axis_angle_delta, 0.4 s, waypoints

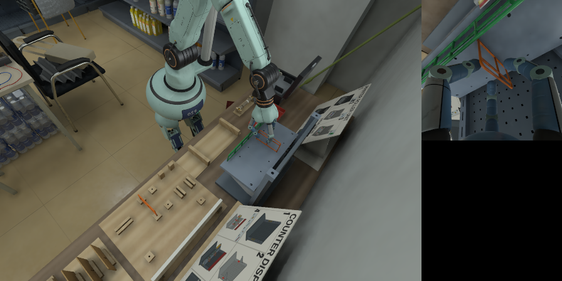R 489 33 227, 33 1 -94, 80 52 29, 40, tips 0 -27 146, 25 15 147, -24 14 146. Base. Camera 703 -486 898, -41 41 -82, 65 76 5

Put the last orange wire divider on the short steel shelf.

position: -0.1 0.0 0.6; gripper: 4.0; thumb: 0.0 -0.1 0.0; index: -0.1 -0.1 0.0; middle: -0.1 0.1 0.0
